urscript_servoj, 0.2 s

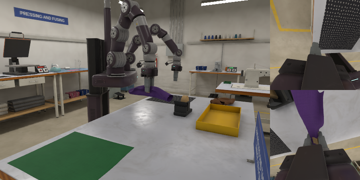R joints 34 13 10 130 0 27 -5, 296 -347 1002, 0 0 -100, -48 -88 0, 25. L joints 12 26 20 95 11 44 -45, 449 239 984, -4 -14 -99, -43 -89 14, 0. Torso joints 741. Base. Camera 419 -1377 1195, -19 96 -19, 98 19 0
servoj([0.5899, 0.2294, 0.1726, 2.2694, -0.0020, 0.4718, -0.0891]) # right
rq_move(187) # right
servoj([0.2021, 0.4540, 0.3422, 1.6597, 0.1852, 0.7628, -0.7939]) # left
rq_move(255) # left
set_torso([0.741])
set_base([0.000, 0.000, 0.0000])

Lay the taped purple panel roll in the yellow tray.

servoj([0.5599, 0.2233, 0.1256, 2.2124, -0.0019, 0.5871, 0.0710]) # right
rq_move(195) # right
servoj([0.2020, 0.4552, 0.3418, 1.6585, 0.1854, 0.7633, -0.7938]) # left
set_base([0.000, 0.000, -0.0001])
